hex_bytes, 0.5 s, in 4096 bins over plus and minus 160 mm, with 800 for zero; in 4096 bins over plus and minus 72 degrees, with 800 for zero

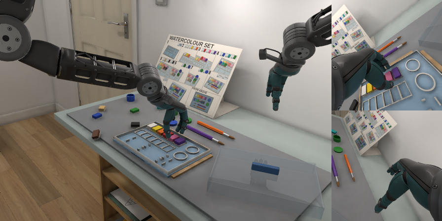R 339 327 840, 0 100 -1, 19 1 98, 96, tips 15 -12 123, 21 106 124, 4 106 125, -13 107 122. L 40 451 847, 0 100 0, -71 -1 -71, 37, tips 15 -21 124, 24 -73 125, 6 -72 125, -10 -42 57. Base. Camera 507, 1 41 91, 100 -3 0

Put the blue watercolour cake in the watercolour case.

80080080080080080000080080080080080080080080080080080080027593D7F27FC7FE79B9B68008008007F47FF800800800800801810850800800800
